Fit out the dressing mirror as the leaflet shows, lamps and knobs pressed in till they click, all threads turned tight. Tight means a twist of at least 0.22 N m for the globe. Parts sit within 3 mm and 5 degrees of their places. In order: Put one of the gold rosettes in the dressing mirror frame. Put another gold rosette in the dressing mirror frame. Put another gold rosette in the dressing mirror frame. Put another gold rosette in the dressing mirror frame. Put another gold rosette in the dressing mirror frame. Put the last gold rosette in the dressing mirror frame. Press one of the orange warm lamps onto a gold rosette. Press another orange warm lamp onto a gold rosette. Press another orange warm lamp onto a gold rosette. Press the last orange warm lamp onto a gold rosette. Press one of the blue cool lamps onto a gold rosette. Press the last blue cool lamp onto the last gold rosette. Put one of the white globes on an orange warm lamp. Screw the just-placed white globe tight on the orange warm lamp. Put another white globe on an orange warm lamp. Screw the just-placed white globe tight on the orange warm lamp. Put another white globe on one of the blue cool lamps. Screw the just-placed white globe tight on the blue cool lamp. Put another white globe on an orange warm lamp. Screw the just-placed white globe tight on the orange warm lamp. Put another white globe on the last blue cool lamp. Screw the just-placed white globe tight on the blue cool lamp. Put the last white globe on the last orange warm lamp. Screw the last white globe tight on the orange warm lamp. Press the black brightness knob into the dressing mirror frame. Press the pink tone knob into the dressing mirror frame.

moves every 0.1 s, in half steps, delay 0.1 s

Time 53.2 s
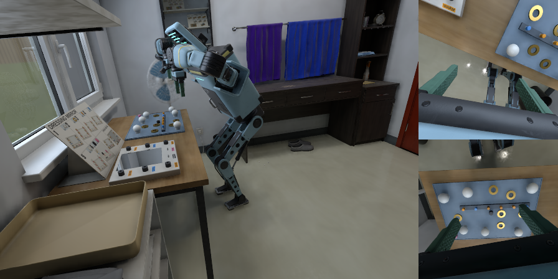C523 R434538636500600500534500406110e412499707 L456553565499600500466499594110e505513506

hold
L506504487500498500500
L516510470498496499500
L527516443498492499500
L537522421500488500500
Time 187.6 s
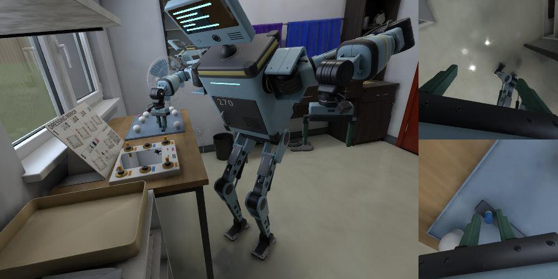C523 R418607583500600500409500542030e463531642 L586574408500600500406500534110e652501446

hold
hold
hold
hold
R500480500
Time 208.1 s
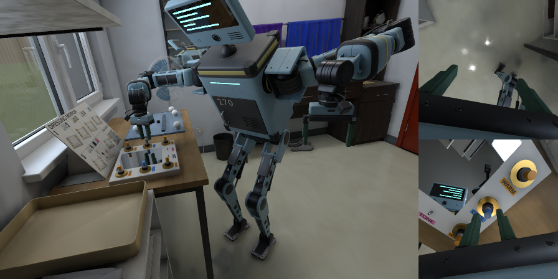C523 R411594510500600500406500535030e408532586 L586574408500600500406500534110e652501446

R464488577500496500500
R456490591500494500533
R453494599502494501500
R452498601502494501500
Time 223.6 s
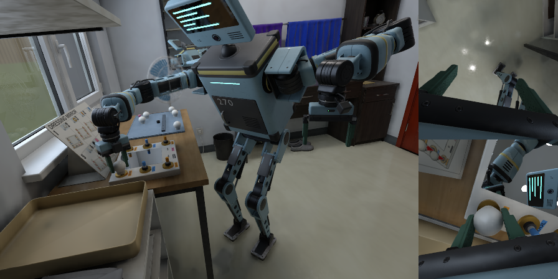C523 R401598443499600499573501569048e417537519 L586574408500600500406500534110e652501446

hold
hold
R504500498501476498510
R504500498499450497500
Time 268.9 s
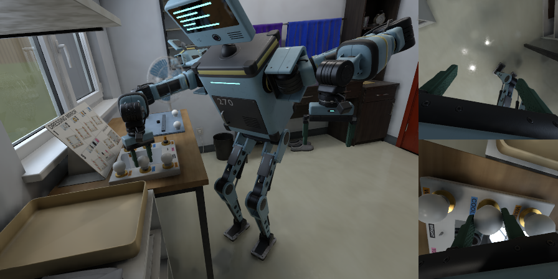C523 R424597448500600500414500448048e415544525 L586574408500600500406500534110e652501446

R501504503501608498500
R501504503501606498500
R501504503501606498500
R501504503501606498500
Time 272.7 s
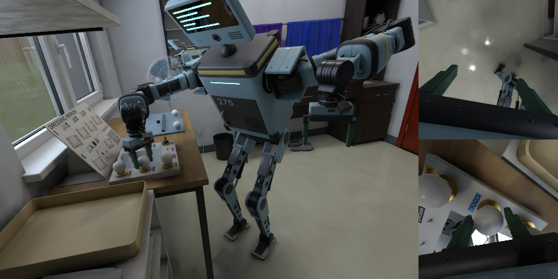C523 R424598448500600500451500413058e415543525 L586574408500600500406500534110e651501446

R500500500498394499500
R500500500498394499500
R500500500500398500500
R500500500500416500500
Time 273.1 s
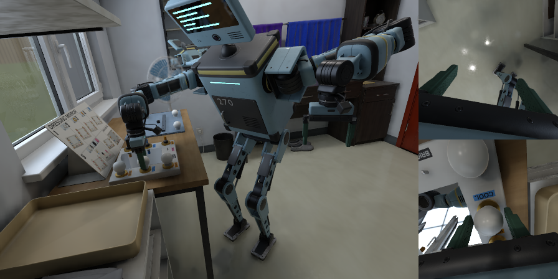C523 R425598448500600500527500404058e414542525 L586574408500600500406500534110e651501446

R500500500500444500485
R499500502500490500500
R500500500500534500500
R500500500500572500500
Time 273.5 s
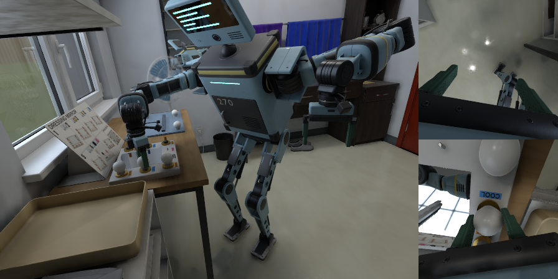C523 R424598448500600500552500414049e414542525 L586574408500600500406500534110e652501446

R500500500500594500500
R500500500500604500500
R499500502500608500500
R499500502501606498500e500500500
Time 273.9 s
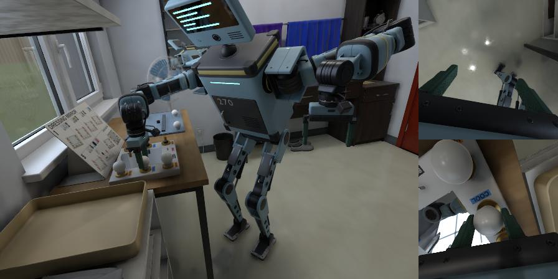C523 R425598448500600500485500401049e414543525 L586574408500600500406500534110e652501446

R499500502503606499500
R501500503502606501500
R501500503503606499500
R501500503501606498500
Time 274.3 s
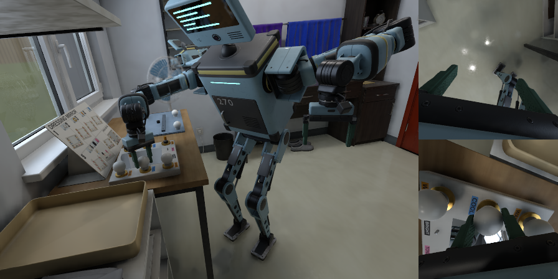C523 R424598448500600500420499440049e415544525 L586574408500600500406500534110e652501446

R501500503501606498500
R501500503501606498500
R501500503501608498500
R501500503501606498500
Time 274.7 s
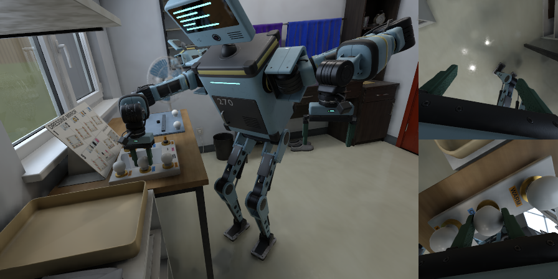C523 R424598448499600500401500515049e415545525 L586574408500600500406500534110e652501446

R502500504501606498500e500502500
R502500504501606498500
R502500504501606498500
R503500502501606498500
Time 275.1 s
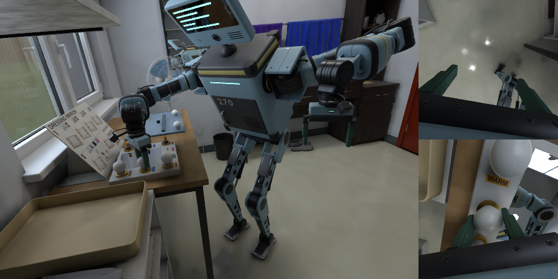C523 R424598448499600500441500580049e415547525 L586574408500600500406500534110e652501446

R503500502501606498500
R502500501500606500500
R502500501500602500500
R502500501500584500500
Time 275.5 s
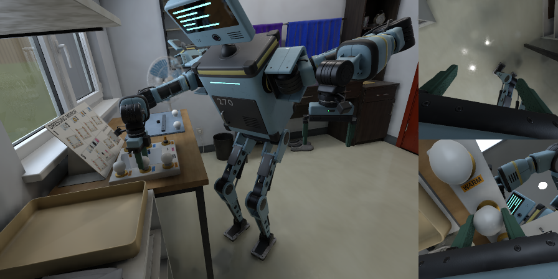C523 R424599448500600500515500599049e416549525 L586574408500600500406500534110e652501446

R502500501500560500500
R502500501500534500500
hold
hold
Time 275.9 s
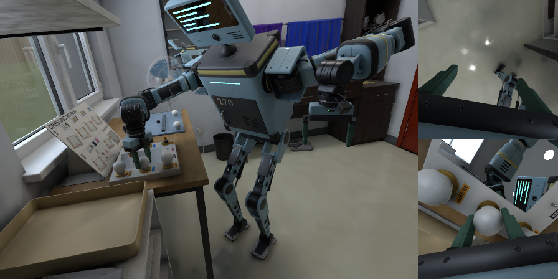C523 R424599448500600500551500586049e416551525 L586574408500600500406500534110e651501446

hold
R502500501498478499510
R502500501498452499500
R500500500500424500500
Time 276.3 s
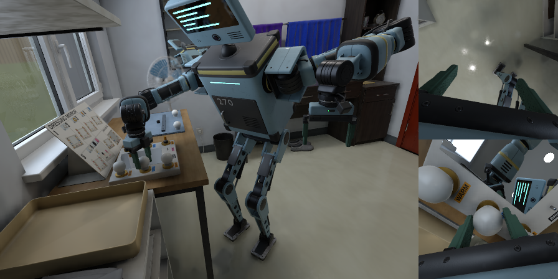C523 R424599449500600500542500591059e416551525 L586574408500600500406500534110e652501446

R500500500500404500500
R501500498500396500500
R500500500500394500500
R500500500500394500500
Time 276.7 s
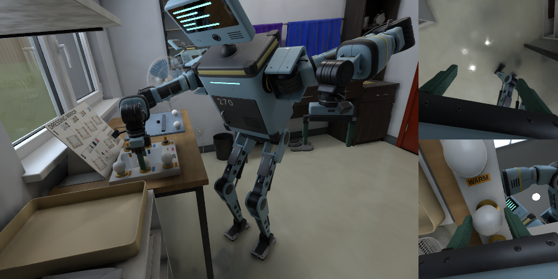C523 R425599448500600500473500596059e416549525 L586574408500600500406500534110e652501446

R500498500498394499500
R500500500498394499500
R500500500499394502500
R500500500499394502500
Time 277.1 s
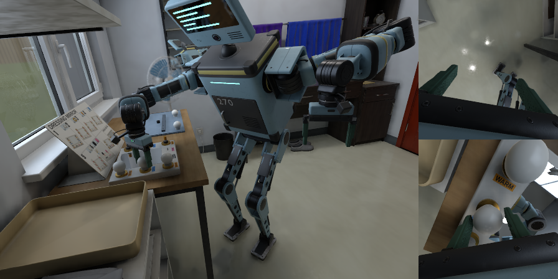C523 R424599449500600500413500549059e415547525 L586574408500600500406500534110e652501446

R500500500500394500500
R500500500500394500500
R501500498500394500500
R500500500500394500500
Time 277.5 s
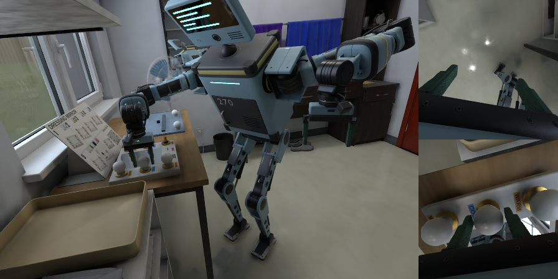C523 R425599448500600500404500473059e415545525 L586574408500600500406500534110e652501446

R500500500500396500500
R498500499498394499500
R500500500498394499500
R499500502500394500500
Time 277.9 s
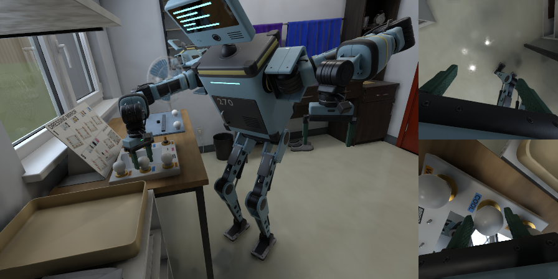C523 R424599448500600500452500413059e415544525 L586574408500600500406500534110e652501446

R500500500500394500500
R500500500500394500500
R500500500500398500500
R500500500500418500500
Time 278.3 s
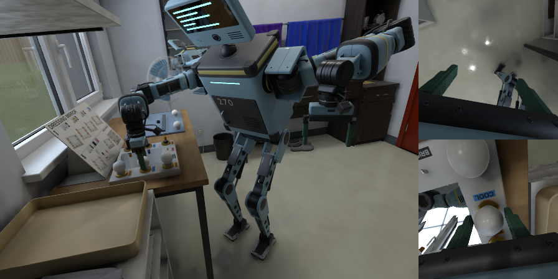C523 R424599449500600500528500404059e414543525 L586574408500600500406500534110e652501446

R500500500500444500485
R500500500500488500500
R500500500500534500500
R500500500500572500500
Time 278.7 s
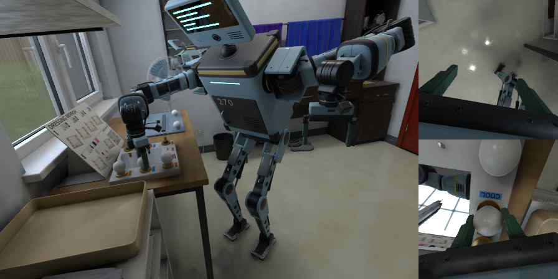C523 R424599448500600500552500415049e414542525 L586574408500600500406500534110e652501446

R500500500500594500500
R500500500500604500500e500498500
R500500500500606500500
R499500502500608500500
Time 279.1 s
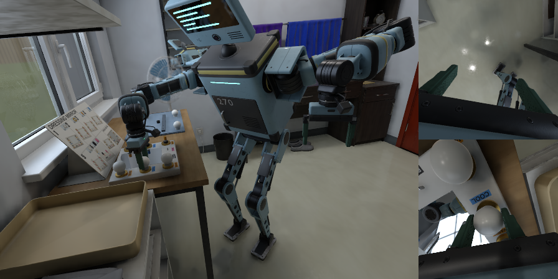C523 R425599448500600500485500401049e414543525 L586574408500600500406500534110e652501446

R499500502501606498500
R499500502501606498500
R499500502503606499500
R499500502503606499500
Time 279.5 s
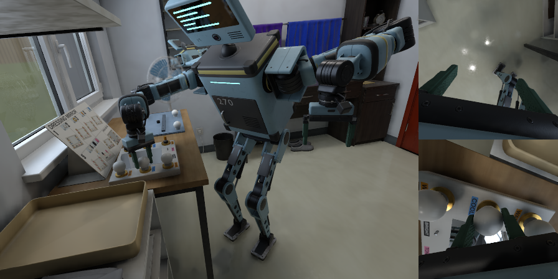C523 R424599448500600499419499441049e415544525 L586574408500600500406500534110e652501446

R501500503501606498500
R501500503501606498500
R501500503501606498500
R501500503501606498500e500502500
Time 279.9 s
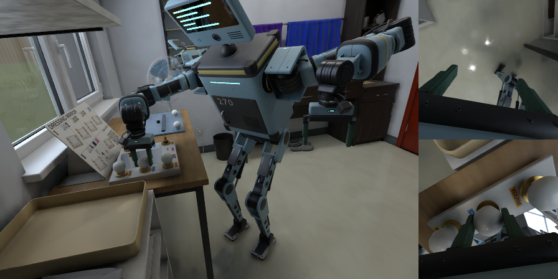C523 R424599448499600500401500515049e415546525 L586574408500600500406500534110e652501446

R501500503501606498500
R501500503501608498500
R502500501501606498500
R502500501500606500500
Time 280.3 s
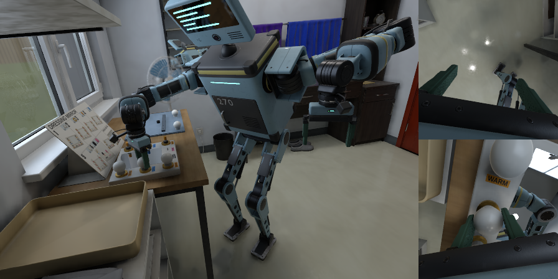C523 R424599448500600500441500581049e415547525 L586574408500600500406500534110e652501446

R502500501500606500500
R502500501500606500500
R502500501500602500500
R502500501500584500500
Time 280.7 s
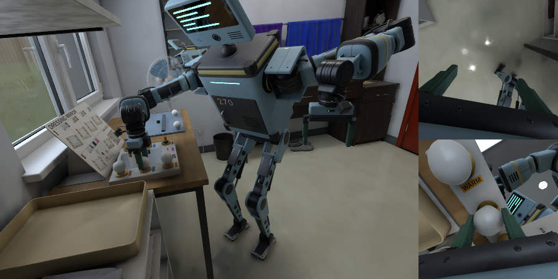C523 R424599448500600500515500599049e416549525 L586574408500600500406500534110e652501446

R502500501500560500500
R500500500500534500500
hold
hold
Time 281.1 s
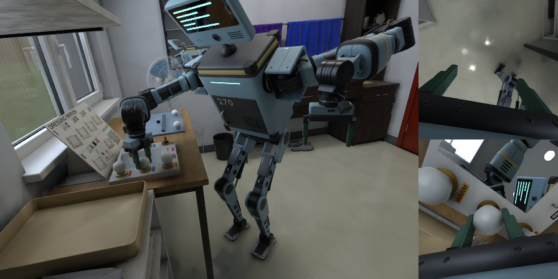C523 R424599448500600500550500587049e416551525 L586574408500600500406500534110e652501446

R499500502500516500500
R499500502500528500500
R500500500501534498500e499496502
R502500501500532500500
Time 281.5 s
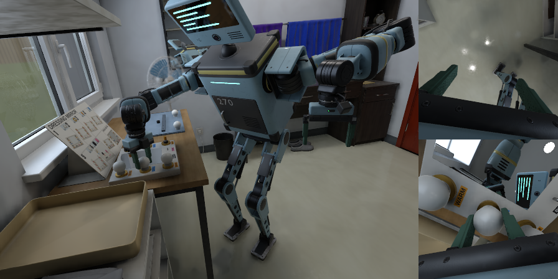C523 R424599448500600500561500580048e416551525 L586574408500600500406500534110e652501446

R500500500500520500500
hold
hold
R499500502500504500515
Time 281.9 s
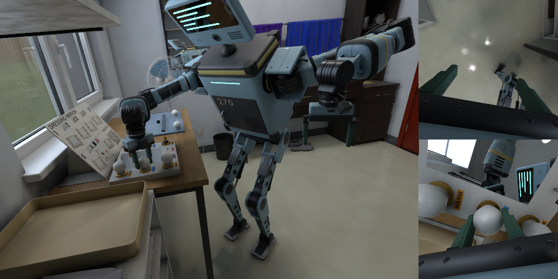C523 R424599448500600500569500573048e416551525 L586574408500600500406500534110e652501446

hold
R500498500
hold
hold
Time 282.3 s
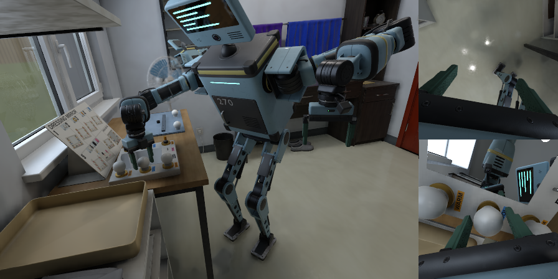C523 R424599448500600500570500571063e416551525 L586574408500600500406500534110e652501446

hold
R500496500
R500480500
R500462500
R500452500500498500500
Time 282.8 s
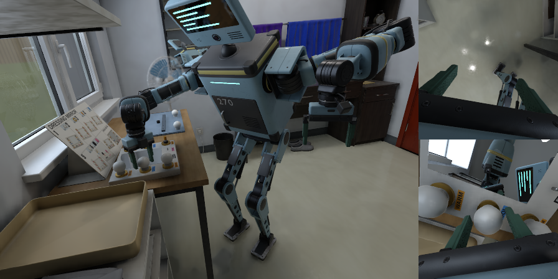C523 R424597448500600500570500571063e416550525 L586574408500600500406500534110e652501446

R498450506500496500500
R496456527500490500500
R492466553500482500500
R488474577500468500500
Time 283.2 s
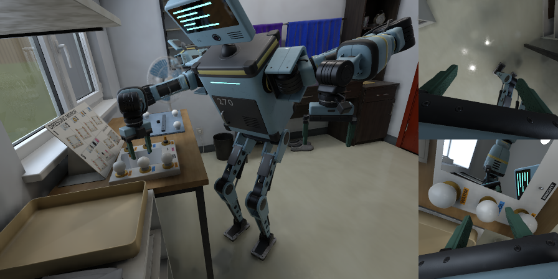C523 R424587451500600500567500574063e414545526 L586574408500600500406500534110e652501446

R486480590500458500500
R487486593500450500500
R487488593500446500500
R487490593503446499500
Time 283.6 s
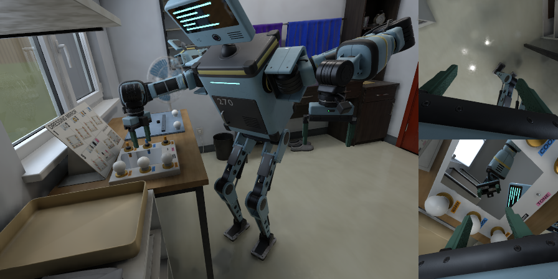C523 R421583469500600499543501590063e408544543 L586574408500600500406500534110e652501446

R486492595503446499500
R487494593501444498500
R487494593500444500500
R487492593502446501500
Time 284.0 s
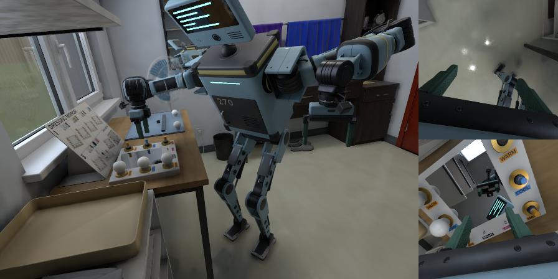C523 R418581489500600500503500600063e405542564 L586574408500600500406500534110e652501446

R487492593502446501500
R487492593501446498500
R487494593501446498500
R487494593502444501500
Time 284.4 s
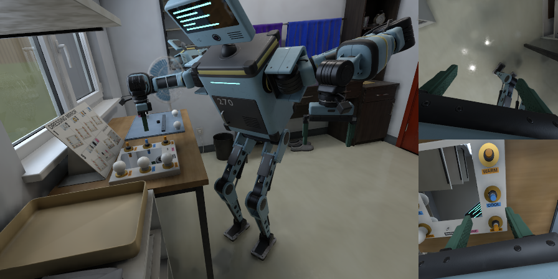C523 R415579512500600500459500591063e410538590 L586574408500600500406500534110e652501446

R487492593502444501500
R486492595501444498500
R486492595501444498500
R487492593502444501500
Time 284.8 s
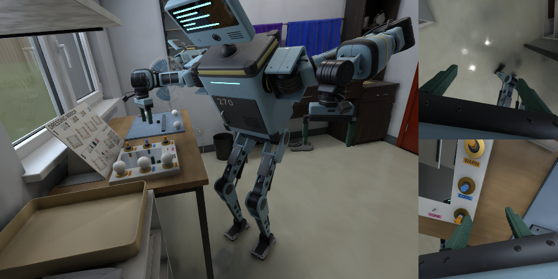C523 R412578529500600500429500570063e417533606 L586574408500600500406500534110e652501446

R487492593502446501500
R486492595501452498500e572466572
R488494591501462498500e572474562
R490496571500474500500
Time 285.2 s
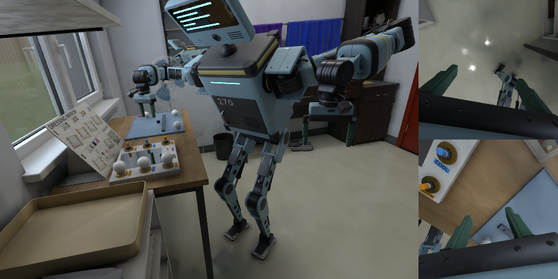C523 R409576550500600500408500538063e431525623 L586574408500600500406500534110e652501446

R493496549502484501500
R496498527503492499500
hold
R499500502500500500500
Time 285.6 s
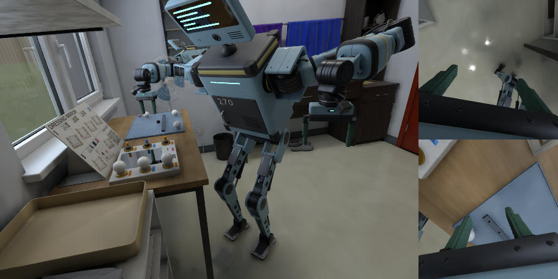C523 R408576561500600500403500525063e440522630 L586574408500600500406500534110e652501446

hold
B499500500
B492502500
B479504501
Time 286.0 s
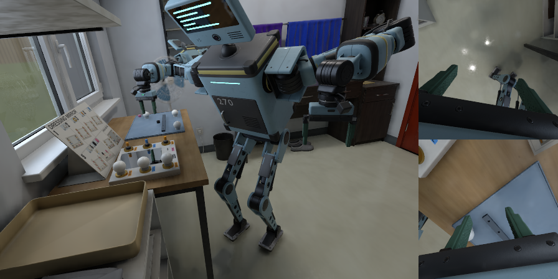C523 R408576561500600500403500525063e441522631 L586574408500600500406500534110e652501446

R504498501 B464507501
B452509501
B444511501
B443511502
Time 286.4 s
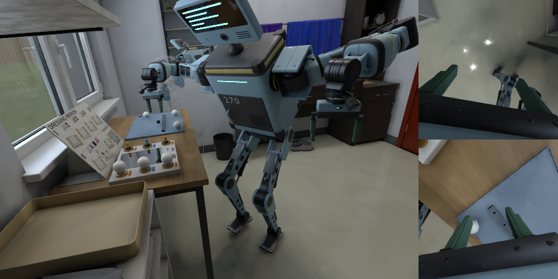C523 R419576568500600500403500525063e451522638 L597574416500600500406500534110e663501454

B447510502
B456509502
B468507501
B482504500
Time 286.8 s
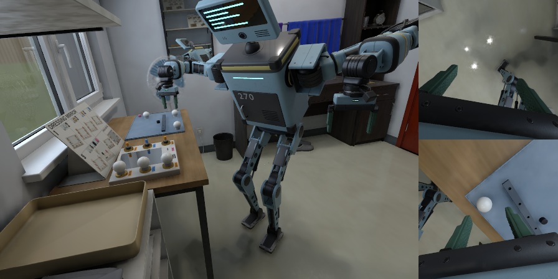C523 R438576582500600500403500525063e470522651 L618573430499600500406499533110e683501468

hold
hold
hold
hold
